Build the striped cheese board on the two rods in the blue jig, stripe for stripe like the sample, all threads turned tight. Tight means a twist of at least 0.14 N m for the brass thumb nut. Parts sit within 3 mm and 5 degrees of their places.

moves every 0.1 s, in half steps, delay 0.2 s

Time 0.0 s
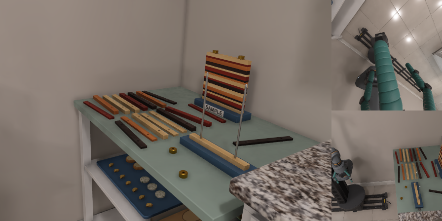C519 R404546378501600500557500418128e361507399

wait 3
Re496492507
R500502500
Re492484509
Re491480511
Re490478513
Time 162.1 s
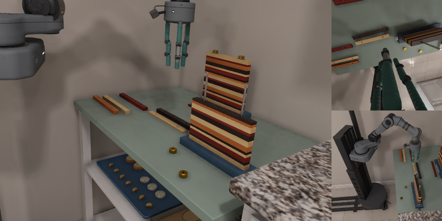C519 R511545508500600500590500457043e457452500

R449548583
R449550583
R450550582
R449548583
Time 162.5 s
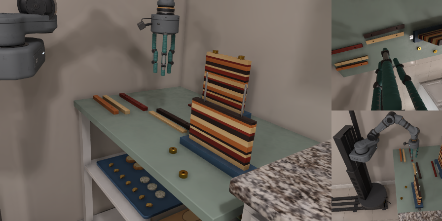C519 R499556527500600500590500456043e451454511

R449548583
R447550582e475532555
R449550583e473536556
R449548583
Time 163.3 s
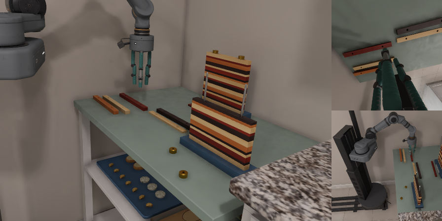C519 R476579564500600499590500456043e440466536

R456558567
R474556543
R489548517
R501528503
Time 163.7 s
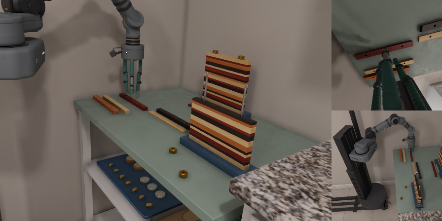C519 R466591580500600499590499456043e436477548

R503508499
R501500498502500501500
hold
hold
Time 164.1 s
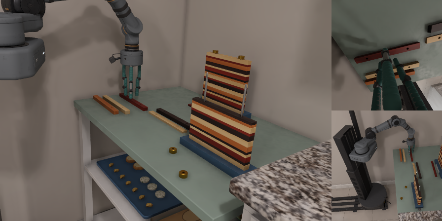C519 R466596581500600500590500456043e436482550

R502512497
R503522495500498500500
R504526498
R503524499
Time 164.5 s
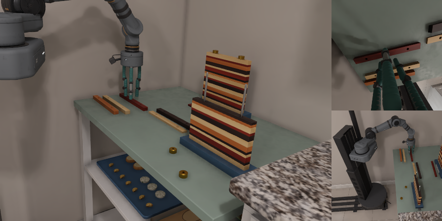C519 R466598580500600500590500456043e436483550

R500522500
R500516500
R498510499
hold
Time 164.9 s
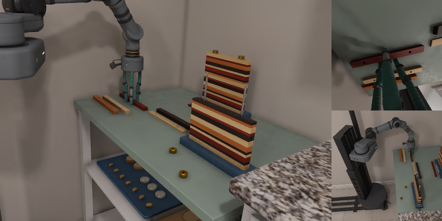C519 R467603580500600500590500456043e438487551

hold
R500498500500500500481
hold
hold
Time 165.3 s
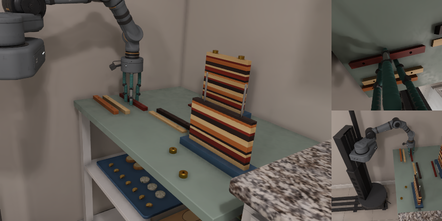C519 R466604580500600500590500456043e438487551

hold
hold
hold
hold
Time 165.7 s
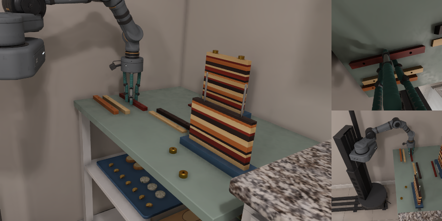C519 R466604580500600500590500456033e438487551

hold
hold
hold
R500476500
R503450499e487468490
